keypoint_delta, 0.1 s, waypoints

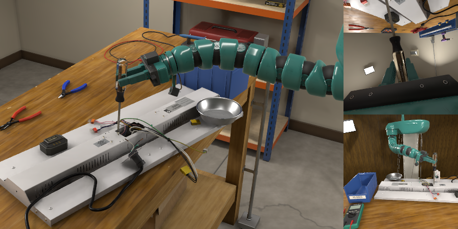R -118 580 1220, -93 24 -29, 30 3 -95, 25. Camera 808, 2 49 87, 100 -3 0

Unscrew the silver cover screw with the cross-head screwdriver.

R501505504511502464498501513
